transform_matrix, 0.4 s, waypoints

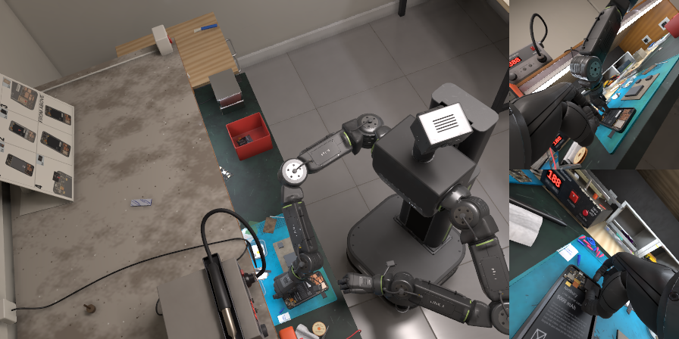R 630 -33 9, 10 -2 -100, 96 -26 10, 10, tips 15 23 91, 15 53 92, 6 38 54, -8 34 49, -18 34 44. L 467 81 82, 42 -45 -79, -54 57 -62, 0, tips 18 -37 68, 15 -38 104, 5 -37 63, -8 -34 56, -19 -32 50. Base. Camera 790 431 1657, -20 -48 -85, -78 61 -16
right matrix: 0.256 0.962 0.097 0.630 0.967 -0.255 -0.022 -0.033 0.003 0.099 -0.995 0.009; gripper: 0.010; thumb: 0.015 0.023 0.091; index: 0.015 0.053 0.092; middle: 0.006 0.038 0.054; ring: -0.008 0.034 0.049; little: -0.018 0.034 0.044
left matrix: -0.724 -0.544 0.424 0.467 -0.690 0.568 -0.448 0.081 0.003 -0.617 -0.787 0.082; gripper: 0.000; thumb: 0.018 -0.037 0.068; index: 0.015 -0.038 0.104; middle: 0.005 -0.037 0.063; ring: -0.008 -0.034 0.056; little: -0.019 -0.032 0.050
base: 0.000 0.000 0.000

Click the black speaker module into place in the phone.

right matrix: 0.204 0.974 0.097 0.630 0.979 -0.203 -0.018 -0.034 0.002 0.098 -0.995 0.015; gripper: 0.004; thumb: 0.015 0.026 0.089; index: 0.015 0.050 0.090; middle: 0.006 0.036 0.061; ring: -0.008 0.034 0.054; little: -0.018 0.033 0.049
left matrix: -0.724 -0.544 0.425 0.467 -0.690 0.569 -0.448 0.081 0.002 -0.617 -0.787 0.082
